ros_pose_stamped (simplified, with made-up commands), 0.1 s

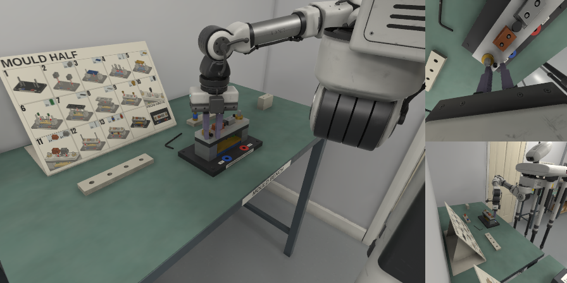R 547 -13 99, 1 0 -100, -56 -83 0, 19. Base. Camera 138 403 418, 60 -62 -51, -70 -71 4
pose: {position: {x: 0.5465, y: -0.0131, z: 0.0988}, orientation: {x: -0.957, y: 0.290, z: -0.003, w: 0.000}}
gripper: {position: 0.0188}
base: {forward: 0.0000, left: 0.0000, turn_left: 0.000}

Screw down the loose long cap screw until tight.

pose: {position: {x: 0.5448, y: -0.0169, z: 0.0988}, orientation: {x: -0.998, y: 0.067, z: -0.003, w: 0.001}}
gripper: {position: 0.0238}
base: {forward: 0.0001, left: 0.0000, turn_left: 0.000}
